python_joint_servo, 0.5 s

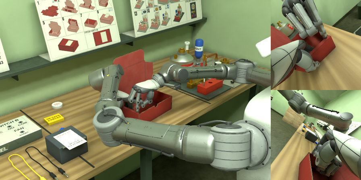R joints 66 46 -57 106 93 -33 -13, 650 40 887, 10 48 -87, 20 85 49, 0, tips 22 47 87, 20 42 130, 7 47 80, -11 43 72. L joints 75 31 -53 67 102 -79 -53, 726 42 819, 0 3 -100, 16 99 3, 3, tips 17 -41 133, 28 -62 134, 6 -58 133, -12 -56 129. Torso joints 562. Base. Camera -261 893 1573, 66 -62 -43, -69 -72 -2
right.servo_j([1.143, 0.803, -1.001, 1.853, 1.616, -0.573, -0.233])
right.gripper.move(0.000)
right.move_thumb(0.022, 0.047, 0.087)
right.move_index(0.020, 0.042, 0.130)
right.move_middle(0.007, 0.047, 0.080)
right.move_ring(-0.011, 0.043, 0.072)
left.servo_j([1.306, 0.535, -0.930, 1.172, 1.775, -1.373, -0.917])
left.gripper.move(0.003)
left.move_thumb(0.017, -0.041, 0.133)
left.move_index(0.028, -0.062, 0.134)
left.move_middle(0.006, -0.058, 0.133)
left.move_ring(-0.012, -0.056, 0.129)
torso.move(0.562)
base.move(0.000, 0.000, 0.000)

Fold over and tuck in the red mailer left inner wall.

right.servo_j([1.125, 0.797, -0.998, 1.841, 1.638, -0.575, -0.278])
right.move_index(0.021, 0.040, 0.129)
right.move_middle(0.007, 0.047, 0.081)
left.servo_j([1.304, 0.532, -0.932, 1.164, 1.776, -1.379, -0.930])
left.gripper.move(0.000)
left.move_thumb(0.014, -0.073, 0.117)
left.move_index(0.022, -0.042, 0.124)
left.move_middle(0.006, -0.050, 0.128)
left.move_ring(-0.011, -0.054, 0.129)
